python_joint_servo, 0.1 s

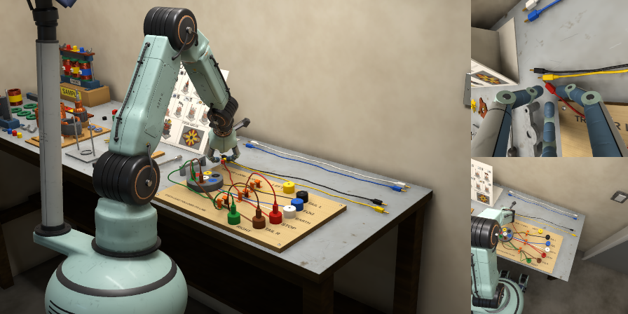R joints -4 19 120 88 20 61, 507 123 40, 46 39 -80, -61 -52 -60, 25, tips 0 -20 146, 18 10 147, -18 10 147. Torso joints 241. Base. Camera -943 -977 782, 75 54 -38, 57 -82 -5
arm.servo_j([-0.063, 0.334, 2.090, 1.534, 0.356, 1.067])
arm.gripper.move(0.025)
arm.move_thumb(0.000, -0.020, 0.146)
arm.move_index(0.018, 0.010, 0.147)
arm.move_middle(-0.018, 0.010, 0.147)
torso.move(0.241)
base.move(0.000, 0.000, 0.000)

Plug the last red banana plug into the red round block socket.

arm.servo_j([-0.066, 0.346, 2.086, 1.582, 0.360, 1.010])
